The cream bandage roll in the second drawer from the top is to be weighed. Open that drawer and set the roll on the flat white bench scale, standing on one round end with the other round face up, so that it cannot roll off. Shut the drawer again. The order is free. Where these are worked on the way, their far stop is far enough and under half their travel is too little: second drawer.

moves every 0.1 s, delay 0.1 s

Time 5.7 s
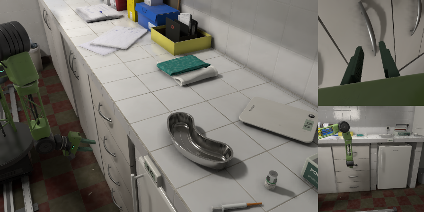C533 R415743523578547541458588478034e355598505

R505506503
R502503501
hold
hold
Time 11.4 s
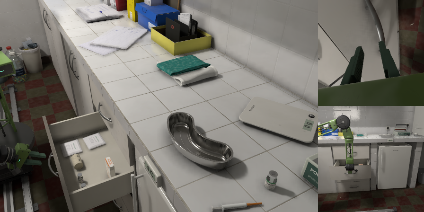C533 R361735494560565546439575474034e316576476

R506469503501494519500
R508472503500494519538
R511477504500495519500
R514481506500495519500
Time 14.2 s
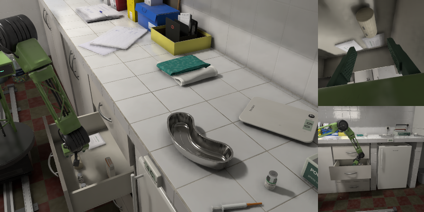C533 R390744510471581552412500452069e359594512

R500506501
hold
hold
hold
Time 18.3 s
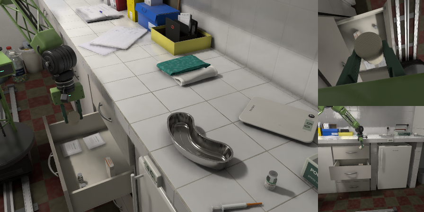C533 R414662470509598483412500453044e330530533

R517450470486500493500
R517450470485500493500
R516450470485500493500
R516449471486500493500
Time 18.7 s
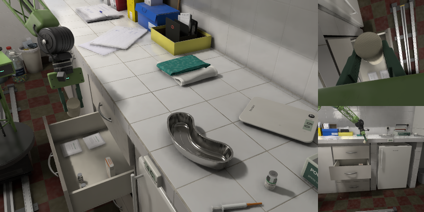C533 R421641457519591463412500453044e326524536

R516451472487500493500
R516455473487500493500
R513461477488500494500
R510467482491500495500
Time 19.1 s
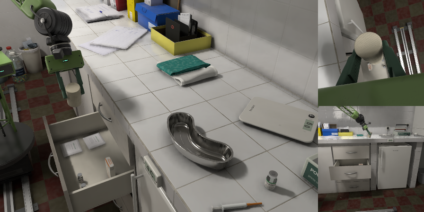C533 R428620445528580447412500453044e323521537

R507477487494500497500
R505485491495500498500
R502493496
hold
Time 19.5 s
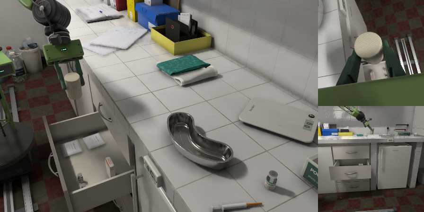C533 R431611440532574440412500453044e323520538

R500500500
hold
hold
B504499502
B512497507
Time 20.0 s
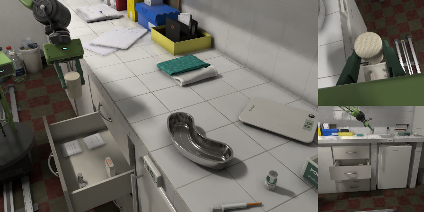C533 R431611440532574440412500453044e323520537

B521495512
B529492517
B536490522
B543488526
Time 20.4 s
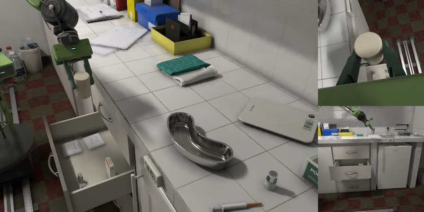C533 R443611441534574442414500450044e332520532

B549485529
B555482532
B559479535
B562476538
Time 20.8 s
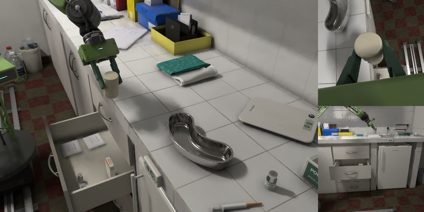C533 R468611441539574445419500442044e350520522

B564474540
B565472540
B564469540
B562467539
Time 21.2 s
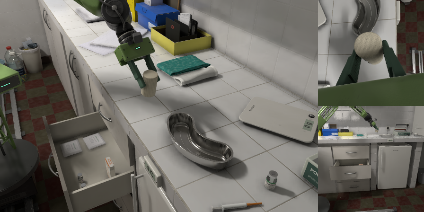C533 R497611444545574450426500433044e370520510

B559467539
B556467537
B551467535
B546469531
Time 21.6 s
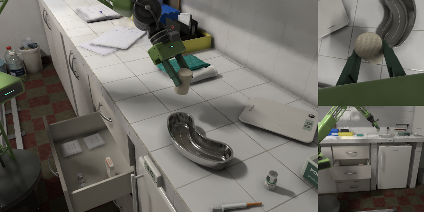C533 R522611449551574455434500425044e388520500

B540472528
B533475524
B527479520
B520483515
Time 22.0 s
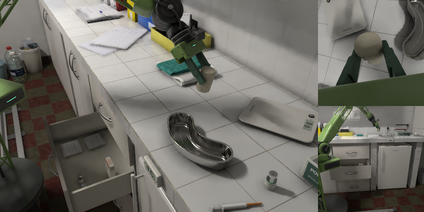C533 R538611453554574459440500420044e399520493

B513488510
B507495505
hold
hold
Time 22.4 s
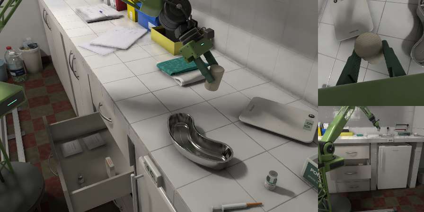C533 R543611454555574461442500418044e402520492

hold
hold
hold
hold
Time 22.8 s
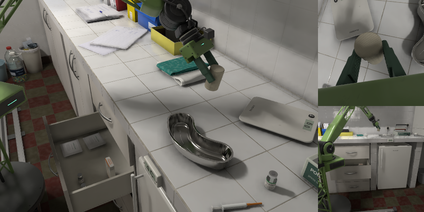C533 R542611454555574461442500418044e401520492

R511502497499500499500
R524505494498500498500
R539509491498500496500
R547508489497500495500
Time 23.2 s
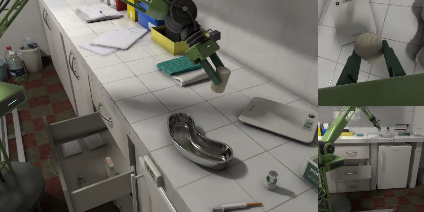C533 R551613452557572460442500418044e408527491

R552509487496500494500
R553510486496500494500
R552508486496500494500
R551508487496500494500
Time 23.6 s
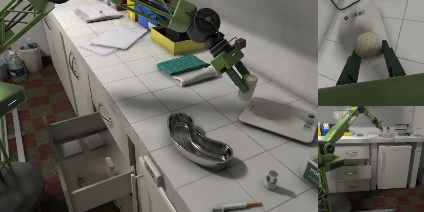C533 R574617447562565456442500418044e423547489

R545509490496500495500
R536510491497500496500
R525512494498499496500
R516516495
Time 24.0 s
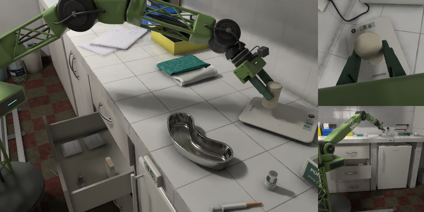C533 R589622443565560454442500418044e435566487

R508515498499500499500
R503514499
R500510500
R500507500
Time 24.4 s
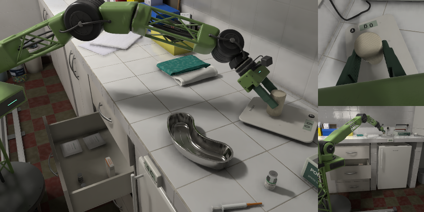C533 R591628443566559453442500418044e437570487

hold
R500502500
hold
hold
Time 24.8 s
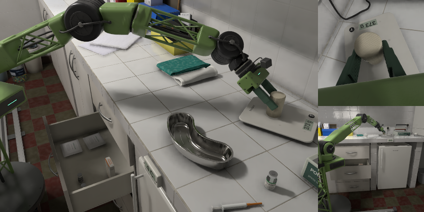C533 R591628443566559454442500418044e437570487

R500502500500500500528
hold
hold
hold
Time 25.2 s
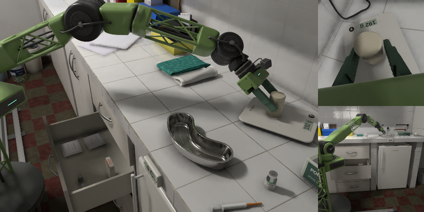C533 R592629443566559454442500418067e437571487

hold
hold
R496497503
R489492508
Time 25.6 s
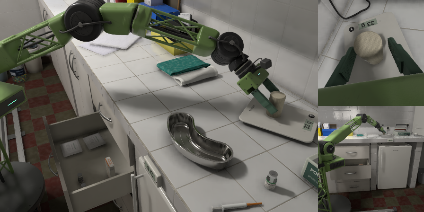C533 R591629443566559453442500418072e436569487

R479485514
R471482519
R463481519500500501500
R457483516501500502500
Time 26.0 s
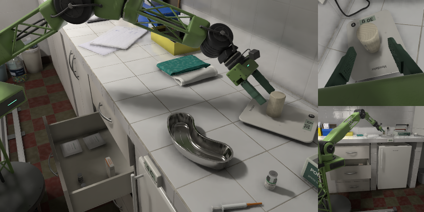C533 R579622450566559454443500418072e427552491

R453487512
R452490509502500502500
R453492507502500503500
R456493505
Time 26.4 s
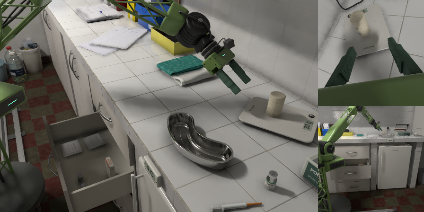C533 R559617454565561455443500418072e413532493

R462495505501501502500
R469496504501501502500
R477497503501500502500
R484498502
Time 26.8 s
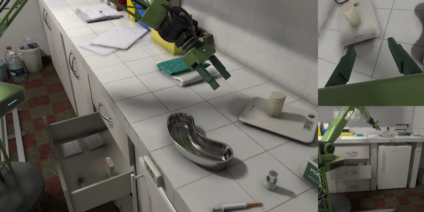C533 R545614456564563455443500418072e403521494

R490499501
hold
hold
hold
